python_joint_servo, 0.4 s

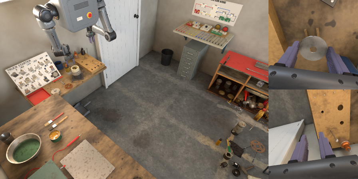R joints -32 -1 2 127 6 -95 -5, 251 -265 277, 0 0 -100, 6 100 0, 28. L joints 2 -2 -36 65 2 -68 15, 339 28 80, 0 0 -100, 32 95 0, 66. Torso joints 728. Base. Camera -1250 753 1266, 45 -54 -72, -76 -65 1
right.servo_j([-0.552, -0.019, 0.041, 2.209, 0.106, -1.658, -0.095])
right.gripper.move(0.028)
left.servo_j([0.030, -0.034, -0.620, 1.142, 0.026, -1.182, 0.268])
left.gripper.move(0.066)
torso.move(0.728)
base.move(0.000, 0.000, 0.000)

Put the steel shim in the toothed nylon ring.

right.servo_j([-0.551, -0.018, 0.040, 2.209, 0.106, -1.658, -0.093])
left.servo_j([-0.155, 0.120, -0.683, 1.565, 0.025, -1.362, 0.244])
left.gripper.move(0.064)
